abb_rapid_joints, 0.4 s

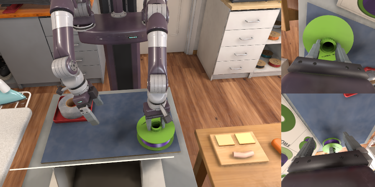R joints -2 49 20 60 24 49 -98, 580 -99 156, 4 31 -95, -100 9 -1, 94. L joints -6 68 14 46 0 52 -167, 603 132 75, 0 0 -100, 12 -99 0, 49. Torso joints 747. Base. Camera 1146 38 755, -74 5 -67, 8 100 -2
T_ROB_R: MoveAbsJ [-2.3,49.4,20.5,60.2,24.1,49.5,-98.3], vmax, fine, tool0;
T_ROB_R: g_MoveTo 93.6;
T_ROB_L: MoveAbsJ [-5.9,68.1,14.1,45.5,0.0,52.2,-166.9], vmax, fine, tool0;
T_ROB_L: g_MoveTo 49.2;
Set_torso [747.2];
Set_base [0.0,0.0,0.0];

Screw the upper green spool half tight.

T_ROB_R: MoveAbsJ [-2.3,49.1,20.6,60.4,24.1,49.4,-98.4], vmax, fine, tool0;
T_ROB_L: MoveAbsJ [-6.0,68.1,14.1,45.5,-0.1,52.2,-167.4], vmax, fine, tool0;
T_ROB_L: g_MoveTo 68.2;
Set_base [0.0,0.2,0.0];
